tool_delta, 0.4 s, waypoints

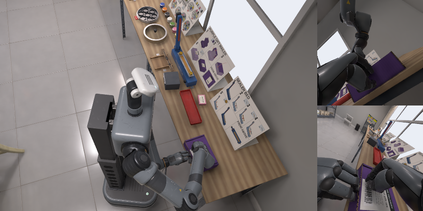R 323 1573 590, -7 99 12, -5 -12 99, 0, tips 16 44 122, 24 52 125, 6 53 124, -13 51 121. L 284 1615 544, 77 58 27, -54 82 -20, 20, tips 17 -28 124, 25 -65 125, 6 -65 125, -14 -66 121. Base. Camera 2458, 5 86 50, 100 -6 0

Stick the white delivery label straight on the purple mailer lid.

R433487490499501500500t501507498i499492497m500497499r500500500 L499500500500500500499t500500500i500500500m500500500r500500500 B500500500
